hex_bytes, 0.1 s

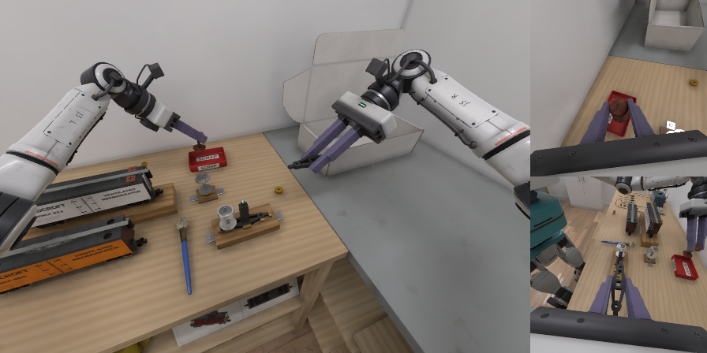R 106 286 369, -70 66 -28, -37 1 93, 27. L -210 331 562, 47 76 46, 71 -1 -71, 39. Base. Camera 452, 0 67 75, 100 0 0

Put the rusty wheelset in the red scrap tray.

800800800800800800FF17EA7FE81B800800800FFF800800800
